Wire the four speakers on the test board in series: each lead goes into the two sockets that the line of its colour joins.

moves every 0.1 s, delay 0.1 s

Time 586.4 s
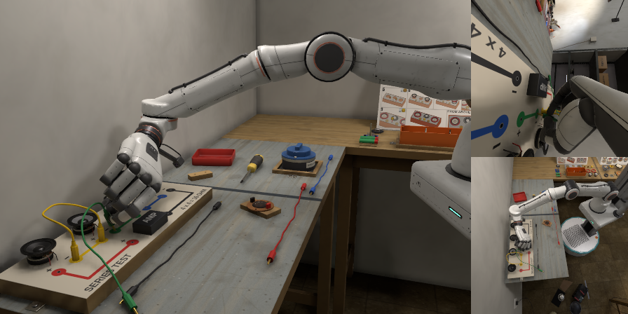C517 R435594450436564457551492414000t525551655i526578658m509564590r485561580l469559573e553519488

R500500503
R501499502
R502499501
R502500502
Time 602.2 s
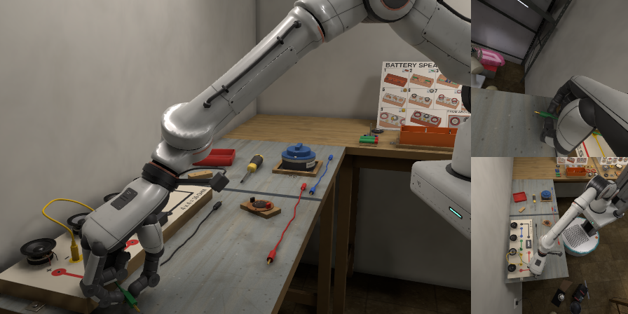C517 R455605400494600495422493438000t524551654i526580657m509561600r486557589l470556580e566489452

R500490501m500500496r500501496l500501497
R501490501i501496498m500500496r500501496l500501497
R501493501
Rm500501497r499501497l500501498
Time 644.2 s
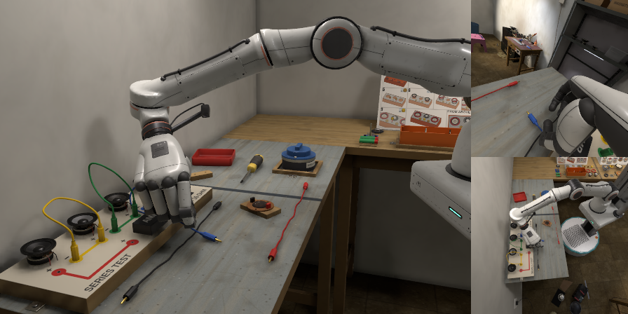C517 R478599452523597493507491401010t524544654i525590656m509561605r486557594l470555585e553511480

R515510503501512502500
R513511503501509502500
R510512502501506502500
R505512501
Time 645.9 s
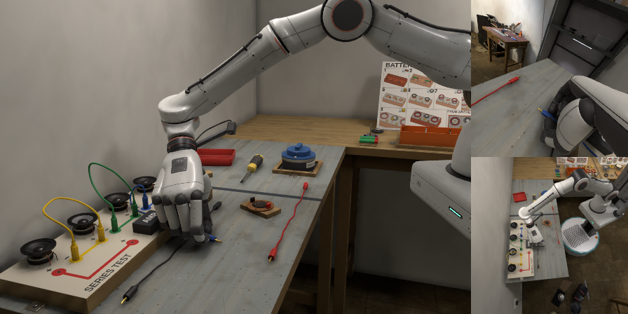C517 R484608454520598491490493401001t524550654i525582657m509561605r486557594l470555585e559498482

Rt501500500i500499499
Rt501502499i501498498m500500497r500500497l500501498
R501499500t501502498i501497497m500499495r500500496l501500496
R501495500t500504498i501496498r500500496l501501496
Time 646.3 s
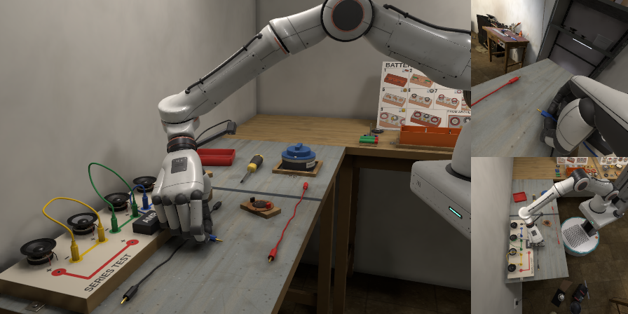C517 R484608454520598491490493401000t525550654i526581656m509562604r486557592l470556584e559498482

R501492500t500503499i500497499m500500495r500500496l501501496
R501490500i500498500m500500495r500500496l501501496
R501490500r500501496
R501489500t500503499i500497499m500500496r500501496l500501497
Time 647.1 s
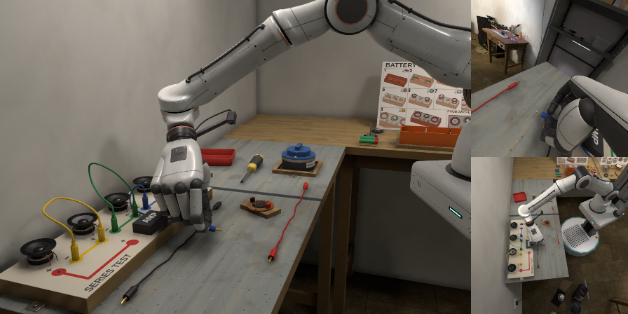C517 R484602454520598491490493401000t524551654i526579656m509562593r486558583l470558575e560495482

Rm500500502r499501502
R501498501t500503499m500500503r500500502l500499502
R500495503499501502500i501497498m500500501r500500501l501500500
R499491505497502506500t501504498m500501498r500501498l501500499
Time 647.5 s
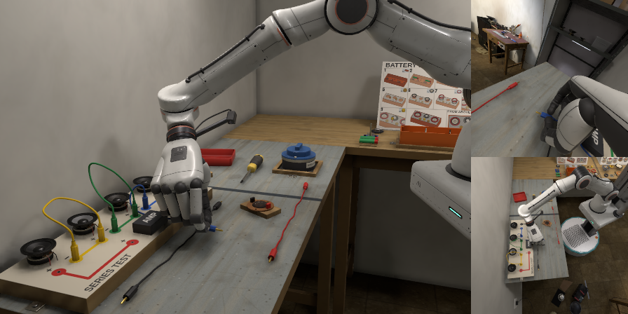C517 R484602454520598491490493401000t524552654i526579657m509562595r486559584l469557577e560495482

R499485508495503509500t501505498i501496498m500501497r500501497l501501498
R498481510494503512500m500501497l500501498
R496478512495504514500r500501498l500501498
R496477513495505516500
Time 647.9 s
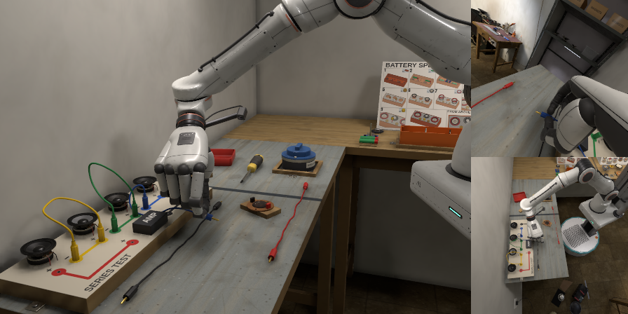C517 R482595457504598483488484402000t524552654i526579657m509564592r486560582l469559574e565488485

R495478514496505517500
R494480515498505517500m500500499r499501499
R493483516499505516500
R492485518501506516500m500500499
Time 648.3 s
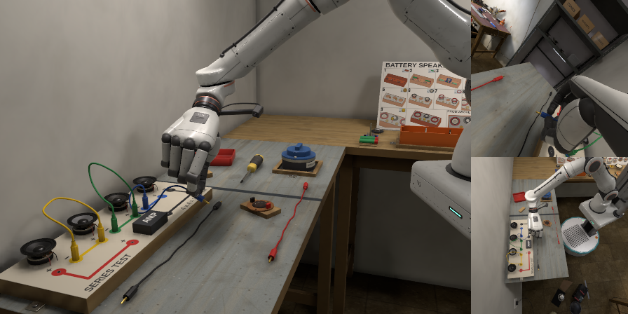C517 R477586463478595479485475404000t524552654i526579657m509564591r486561581l469559573e574477488

R491487519503506516500
R490488520504506517500
R489490521505506516500t501506498i501495498m500500499r500500499l500500499
R487492521507506515500t501505498
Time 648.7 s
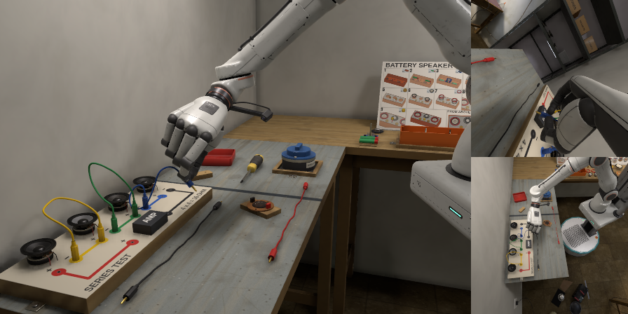C517 R471580472453587485483474405000t524552654i526579657m509564590r485561581l469559573e582471490

R486493521508506515500t501506497
R485494523509506515500t501507497i501494497
R484497525511506513500t501508496i501493496r500501499
R483501526512505512500t501507497i501494497
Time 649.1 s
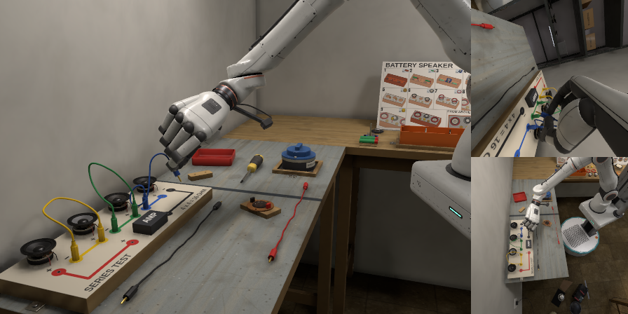C517 R463577483434575500479482404000t525552655i527579657m509564589r486561580l468559573e585468490

R483506525511504510500i501493496
R483512525509504508500t501508496i501492496
R485518521505502505500t501509496i501491496
R489521517
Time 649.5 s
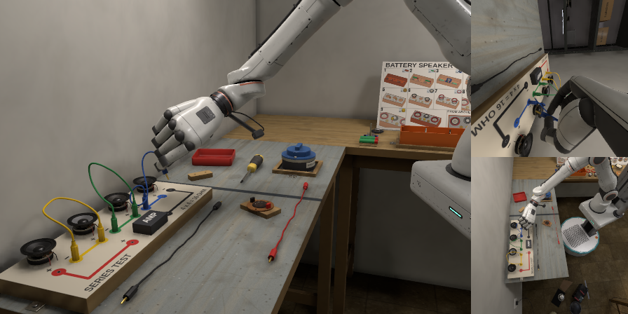C517 R455581495425565514475492404000t525552655i526579657m509564589r486561579l468559572e583470492

R491520514
R494515510
R497508505
hold
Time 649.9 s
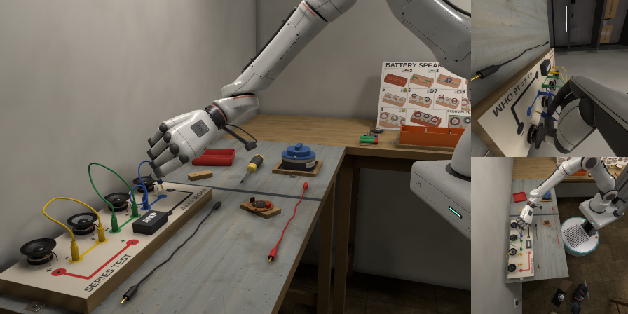C517 R451589500425564514475492403000t524552655i526578657m509564589r486561579l468559572e576477496

hold
hold
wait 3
R500502500
R499505500
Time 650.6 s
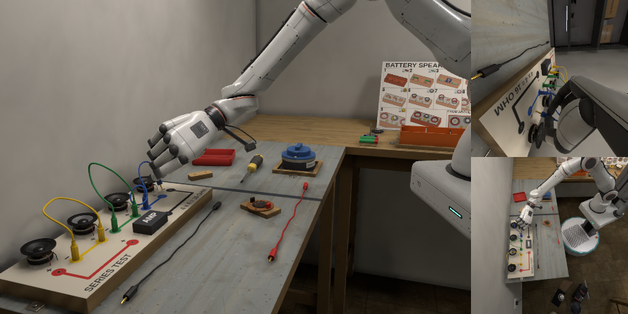C517 R450589500425564514475492403000t524552655i526578657m509564589r486561579l468559572e576478496

R499507500
R499506500
R500504500
R501503500
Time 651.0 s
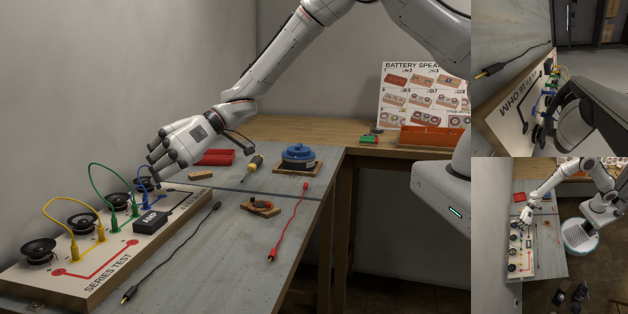C517 R450592500425564514475492403000t524552655i526578657m509564589r486561579l468559572e574480497

R502502499
hold
R502500500
R502500501
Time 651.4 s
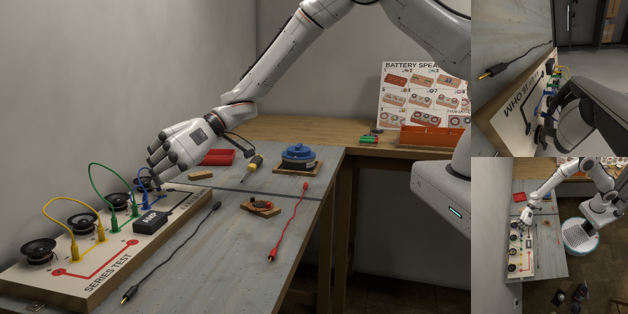C517 R450593500425564514475492403000t524552655i526578657m509564589r486561579l468559572e574480497

R504500500
R505500499
R505500498
R505501497
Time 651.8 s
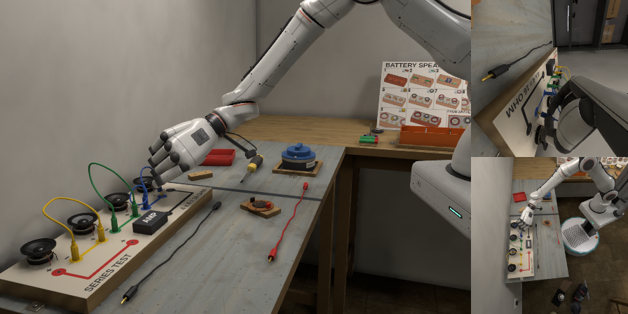C517 R451594500425564514475492403000t524552655i526579657m509564589r486561579l468559572e574480497

R506502496
R506502496
R504501498
hold
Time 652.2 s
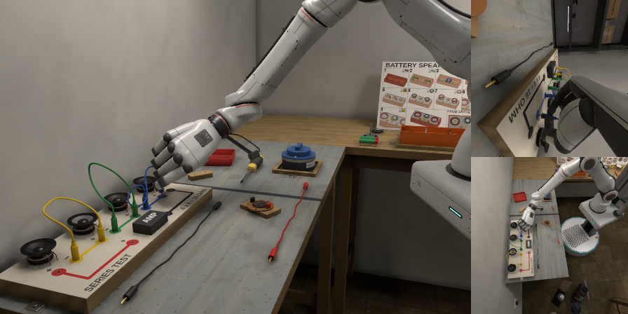C517 R453594499425564515475492404000t524552655i526579658m509564589r486561579l468559572e575479497

hold
hold
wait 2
Rt504517491i503484490m500500501r500499501l501500501
Rt505526484i505476483m500500502r500499502
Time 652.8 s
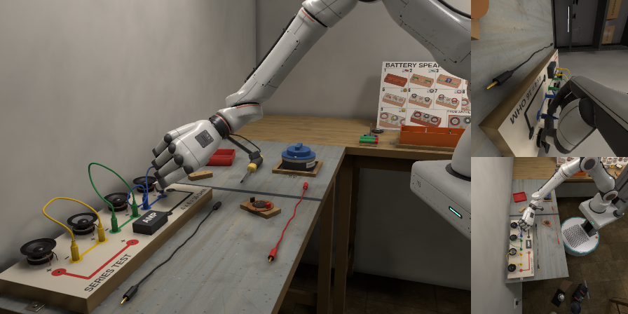C517 R453594499425564515475492403000t524552655i526579658m509564589r486561579l468559572e575479497

Rt506530481i507472480m500500501r500500501
Rt506531480i507471479r500501499l501500500
R501502499t506531481m500500499
R502505499l500500499
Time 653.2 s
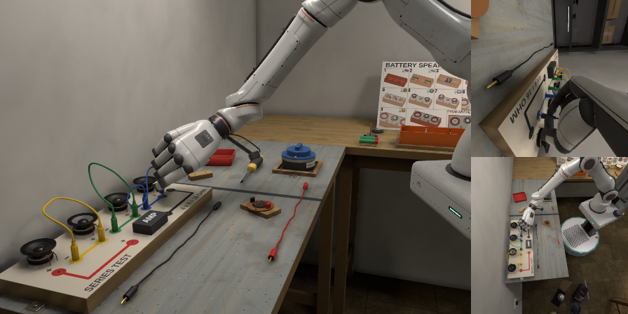C517 R453594499425564515475492403000t524553655i526579658m509564591r486561581l469559573e575479497

R502507499m500500499
R503507499
R503509499
R503510499
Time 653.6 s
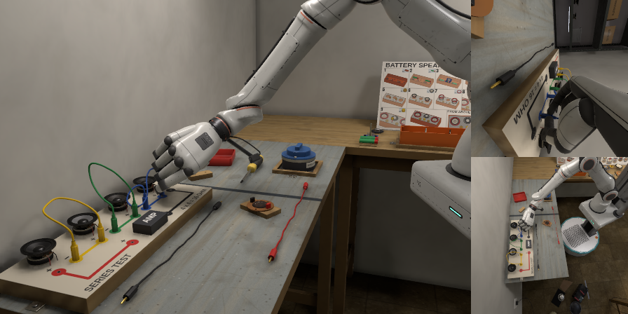C517 R453596499424564515475492403000t524553655i526579658m509564590r486561580l468559572e574480497

R502508499
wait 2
R502509499
R502511499
hold
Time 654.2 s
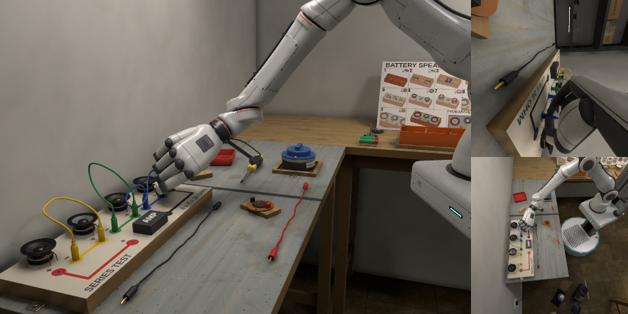C517 R453597499424563515475492403000t523553655i526579658m509564589r486561580l468559572e574481497

hold
R501505499t504524487i505476485
R501499500t502508497i502491496
R500497500t500499500i500501500
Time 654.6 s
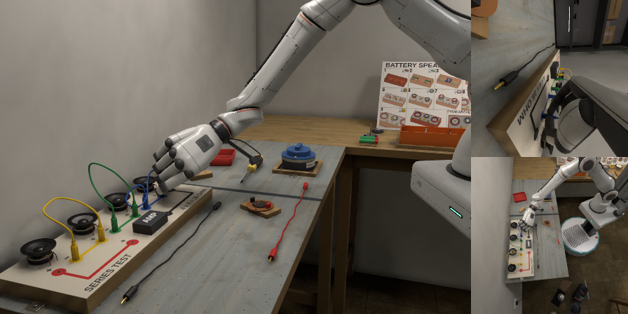C517 R453597499425564514475492404000t523553655i526579658m509564589r486561580l468559572e574481497

R499496500t500498500
R498495501i499503500
R497495501t499498499i499503500
Rt499496500i499504500
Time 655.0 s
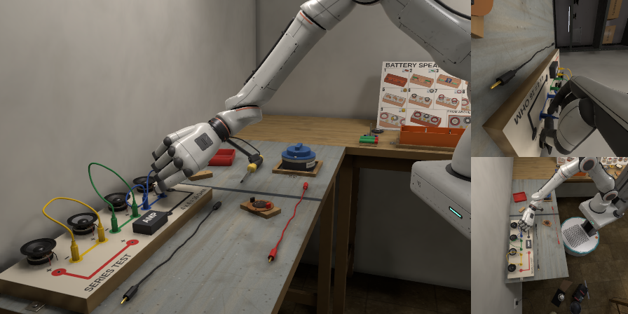C517 R453596499425564514475492403001t523551655i525581658m509564589r486561580l468559572e574480497

Ri500503500
R500499500t500498500m500500501r500500501l500500501
Rt501501500i500501499m500499507r500500504l500499502
R501499500t502505500i501495499m499498516r500496514l502496512
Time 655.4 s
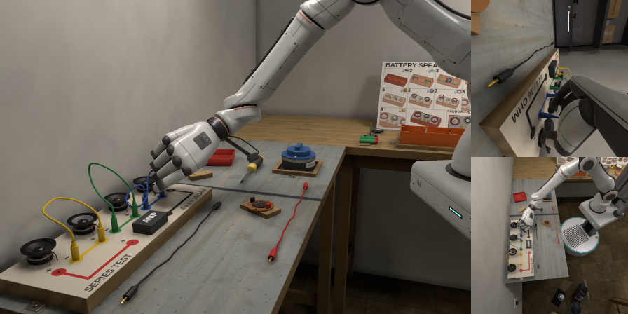C517 R452596499425564514475492403006t523547655i525585658m509564590r486561580l468559573e574480497

Rt502506500i501494499
Rt501505500
Rt501504498i501495497m500501502r500500502
Rt502515492i503484491m500501497r500500497l500501498
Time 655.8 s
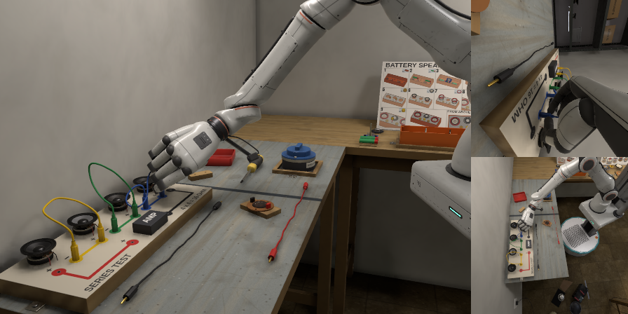C517 R452596499425564514475492403000t524551655i526581658m509561605r486557594l470555584e574480497

Rt504525485i505475483m500500495r500500496l501501496
Rt505530482i506472480r500500496
Ri505472481m500500495r500500496l501501496
Rm500500496r500500496l501501496
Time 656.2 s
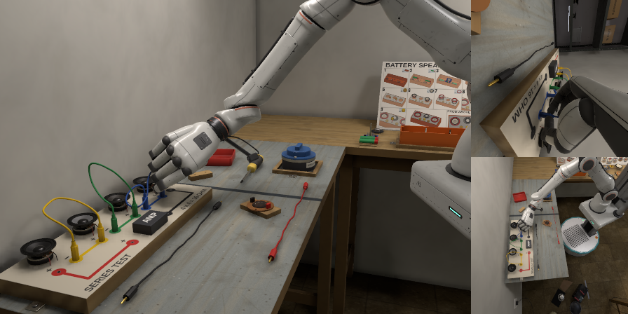C517 R452596499425564514475492403000t524553654i526579656m509562600r486557589l470556581e574480497

R501499499t505529483m500500496r500501496
R501500499m500500496r500501496l500501497
R501502499m500500496r500501496l500501497
R502504499m500500496r499501496l500501497
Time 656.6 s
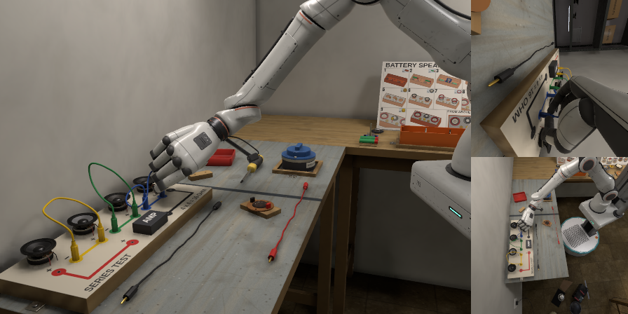C517 R452596499425564515475492403000t524553654i526579656m509562595r486558584l470557576e574480497

R502506499m500500496r499501497l500501497
R502508499
R502510499m500502498r500502498l500501498
R502511499
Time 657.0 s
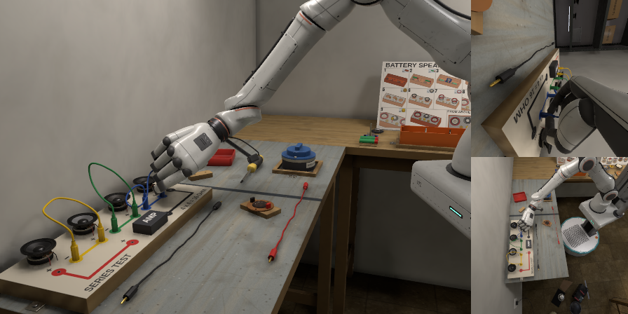C517 R452596499424564515475492403000t522553654i526579656m509562590r486559581l469559573e574481497

R502513499
R502514499
R502514499
hold
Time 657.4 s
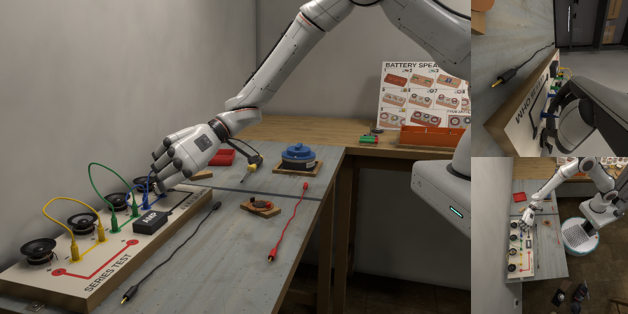C517 R452597499424564514475492403000t520553653i526579656m509564590r486560580l469559572e573481497

hold
R501508499
R501504500
R501501500
R501499500
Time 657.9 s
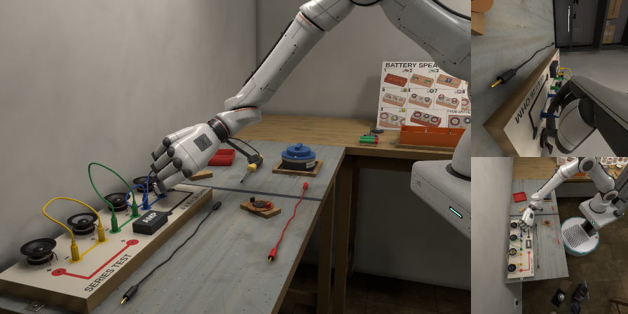C517 R452597499425564514475492403000t521553653i526579656m509564590r486560580l469559572e574481497

R501499500
R501498500
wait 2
R501499500t504515493i503485492
R501500500t499500500i500499500
Rt499499500i499501500
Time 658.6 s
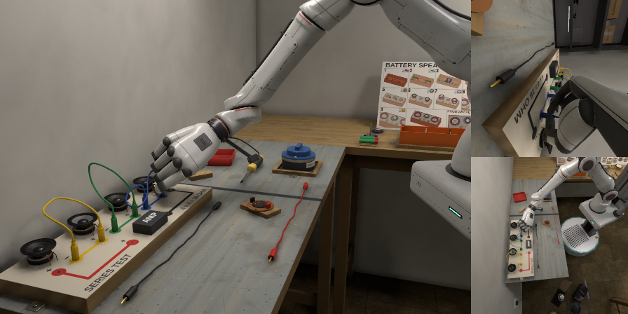C517 R452596499425564514475492403000t522553654i527579656m509564590r486560580l469559572e574481497

R501500500t499498500i498501500
R505495499t500498499i499501499
R509488498t501498499i500502499
R513479497500502500500t502493500i499509500m500499506r500500504l501498505
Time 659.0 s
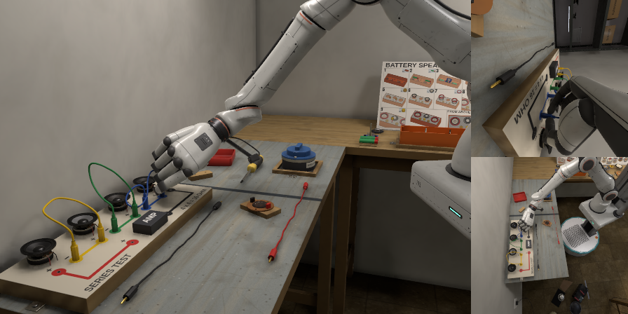C517 R453596499425564514475492403001t521550654i526581657m509564590r486560580l469559572e574480497

R514472496500503499500t503494501m500498510r500498505l500498504
R514465491499503497500m500498511r500496506l501497508
R512461484499504496500i499501500m500500508r500498507l500499505
R506470470498503495500m500500506r500499506
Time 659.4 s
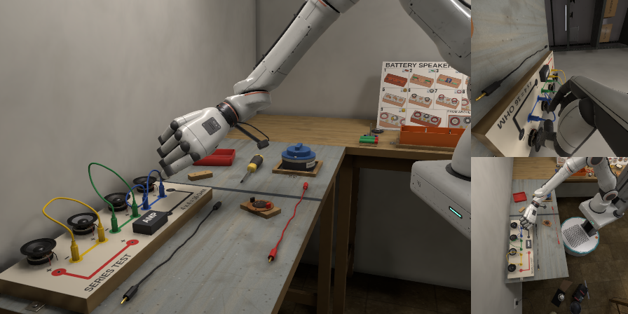C517 R459584497426565517471492405010t523544654i525590657m509562599r486558585l469557577e583470493

R500486457498501494500t501500500r500501505l500500502
R495498452498499493500r500500503l501500502
R493502450498498494500r500500503l501500502
R492504452498498495500l501500503
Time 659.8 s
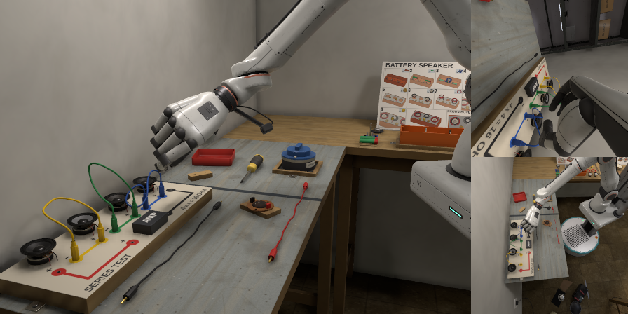C517 R460577480433572516469492405011t524544654i525590656m509561605r486557592l469556581e588465484

R493505451498498495500
R493505451498498496500l500499502
R492504451498499496500
R492505451498499496500
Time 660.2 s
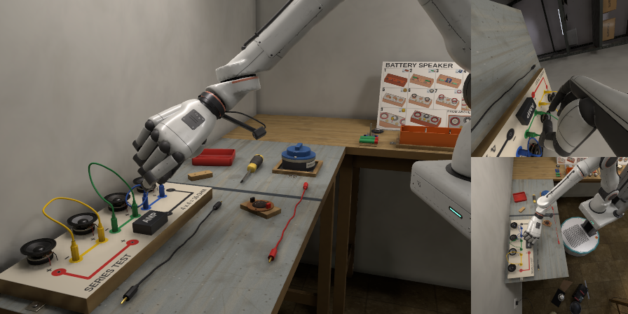C517 R457580458438578513470493405011t524544654i525590657m509561605r486557594l470556584e584466477

R493506451498499497500
R493508452498499497500
R493510452498500497500
R493514454499501497500
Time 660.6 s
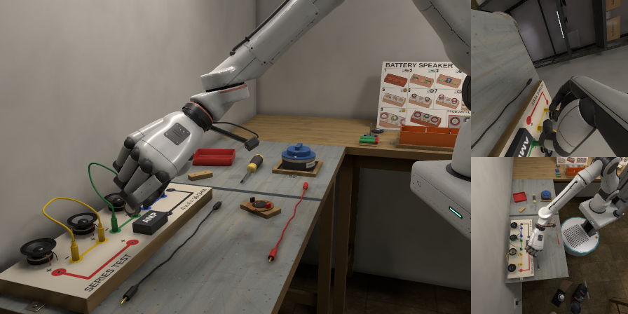C517 R454584436444582511470493405011t524544654i525590657m509561605r486557594l469555585e579470468

R493517456499501497500
R494521460498501497500
R495522467498502498500
R496518475499501498500
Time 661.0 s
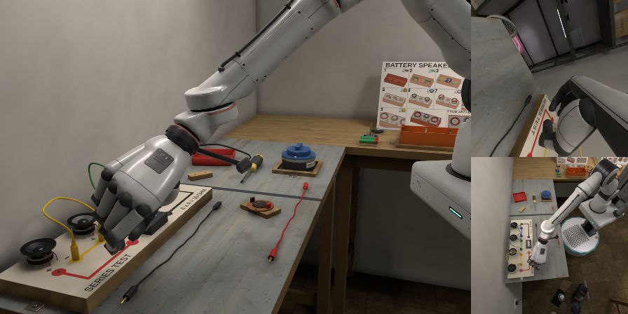C517 R451592417449585512468493406011t524544654i525590657m509561605r486557594l469555585e574477459

R497512484
R499505493499500500500
R500501499
hold
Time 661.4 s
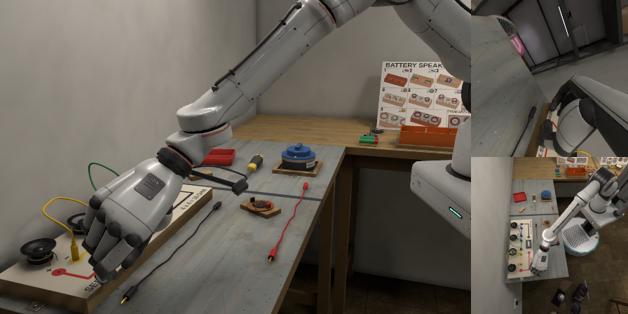C517 R450598408451586512466494406011t524544654i525590657m509561605r486557594l470555585e570482455

hold
hold
hold
hold
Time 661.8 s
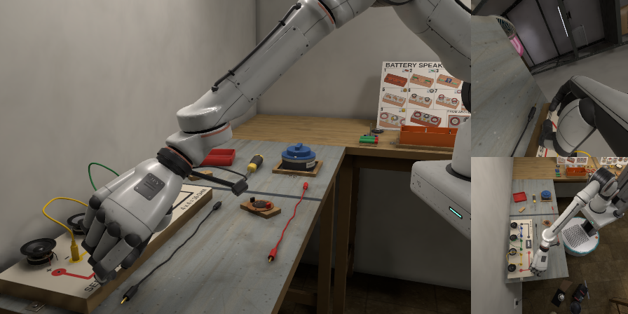C517 R450598408451586511466493406011t524544654i525590657m509561605r486557594l470555585e570482455

R501499502
hold
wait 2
R499504499t500505500i501495500
R497509498
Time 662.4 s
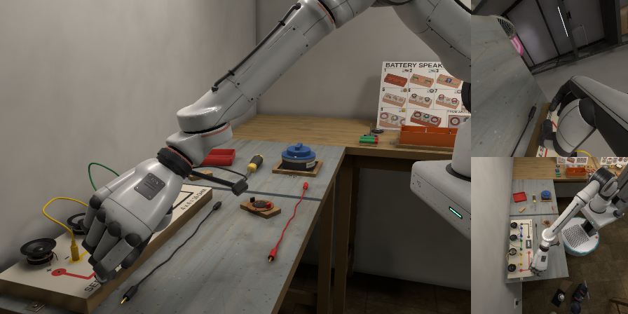C517 R450598408451586511466493406011t524544654i525590657m509561605r486557594l470555585e570482455

R498512498i501495500
R499510500t500502500i500495500
R501510501t500502500i500495500
R501509501t500502500i500495500
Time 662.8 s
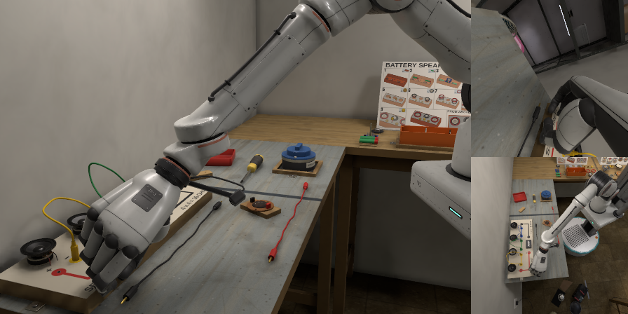C517 R449603408451587512466493406003t525549654i526584657m509562605r486557594l470555585e568486454

R501508500t500503500
R502507500t500504500
R503505500t500499500
R505503499t500503498i501495498m500500499r500500499l501500499
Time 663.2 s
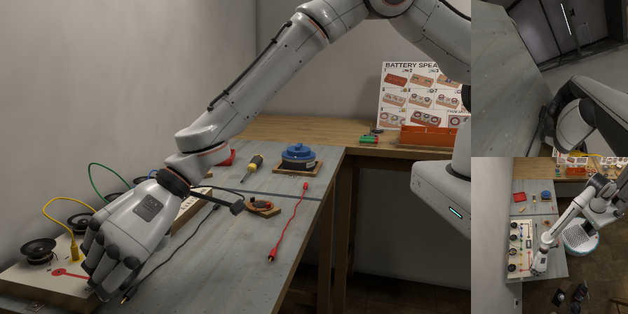C517 R449607407451586511466493406000t525552655i526580657m509562605r486557594l470555585e566488454

R509502498t501507496i502491495m500500496r500500496l501501496
R512501497t501512495i502488494m500500495
R513501496t501508497i501493497m500500495r500500496l501501496
R513499496t500498503i499506503m500500503r500500503l500500503
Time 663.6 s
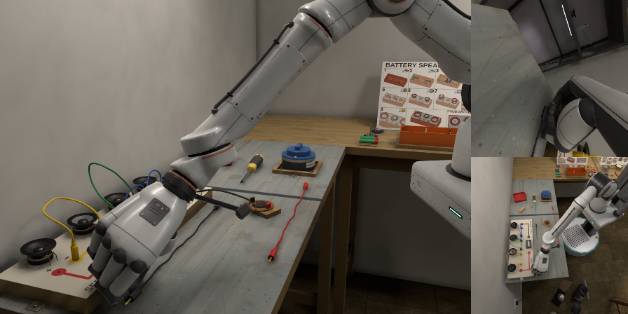C517 R452608407451586511466493406000t525557652i527574653m509561601r486557590l470556582e567487453

R514499496i499506503m500500503r500500503l500500503
R513500496
R513501496t500498501m500501503r499500502l500500501
R513501497i499501501
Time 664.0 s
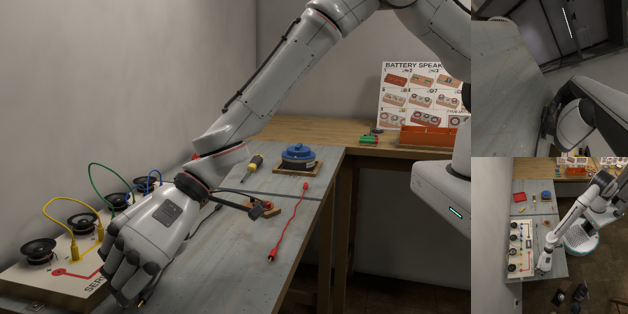C517 R457608404451586511466493406000t524556654i526578656m509561603r486557593l470556584e570484452

R509501498t500498501r500500501
hold
Ri500501501
Rt501499501
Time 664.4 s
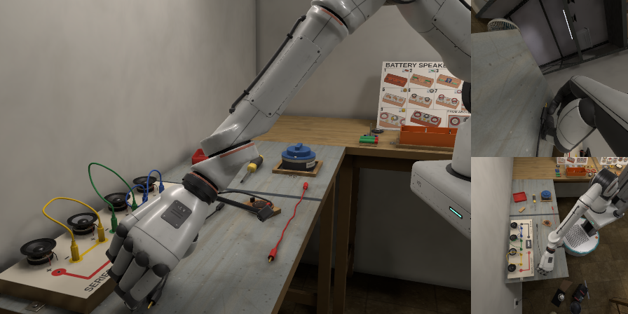C517 R460608403451586511466493406000t524554654i526579656m509562605r486557594l470556584e571482452

hold
R501500501t501495501i499504501
R500494501t501488501i498510501
R499488502500501500500t501485500i497514500
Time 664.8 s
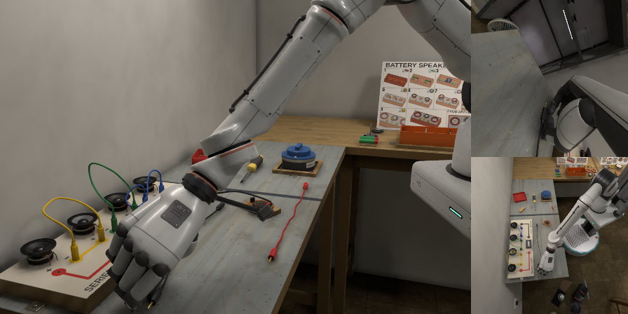C517 R460608403451586511466493406000t524554655i526580657m509562605r486557594l470556584e571482452

R499485503497505499500t500491499i499508499
R501488503493509497500t500498499i500502499
R501491504490512496500t499502500i500498500
R502494505490513495500
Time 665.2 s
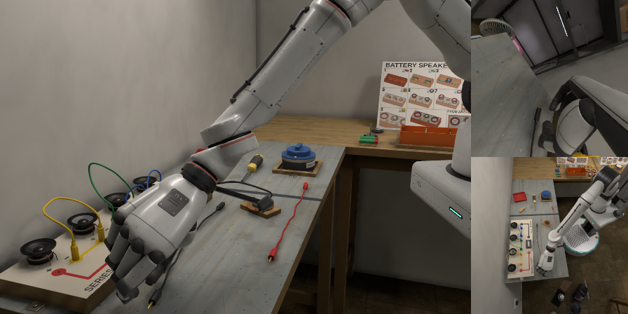C517 R460603404454588510459489409015t525541654i524592657m509562606r486557594l470556584e573479453

R502495505490513495500t500502500
R502495505489514495500
R502496505489514495500
R502496505489514495500
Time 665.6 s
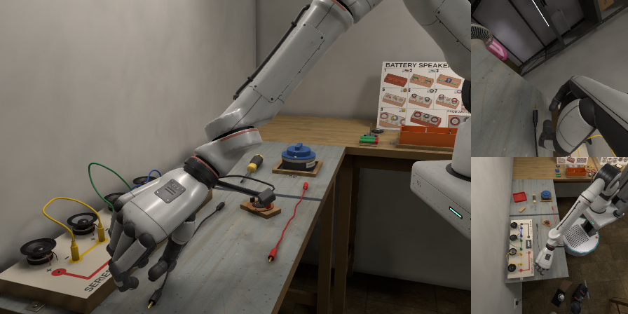C517 R461601405463593504440480422012t524543655i524590657m509562605r486557594l470556584e574478454

R502496505489514495500
R503496506489514495500
R503497506490514495500
R503497505490514495500
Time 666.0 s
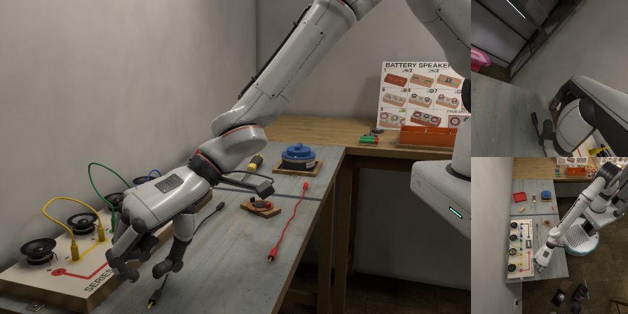C517 R462600407471596495424474441011t524544654i524590657m509562605r486557594l470556584e576476455

R503498505490514495500
R503498506489514495500
R503497506489514495500
R503497505489514495500
